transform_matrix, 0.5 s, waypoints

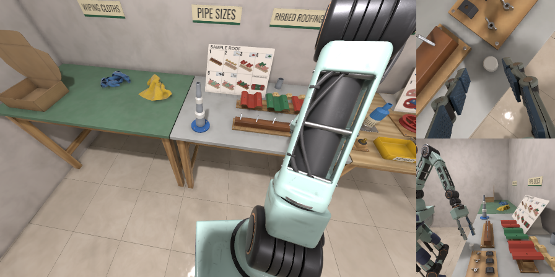R 479 -325 85, 33 -37 -87, -75 -66 0, 54. Base. Camera -4 133 691, 63 -1 -78, -2 -100 0
matrix: 0.573 -0.751 0.328 0.479 -0.653 -0.661 -0.370 -0.325 0.495 -0.002 -0.869 0.085; gripper: 0.054
base: 0.000 0.000 0.000

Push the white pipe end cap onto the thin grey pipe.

matrix: 0.573 -0.750 0.329 0.481 -0.651 -0.661 -0.373 -0.332 0.498 0.000 -0.867 0.057
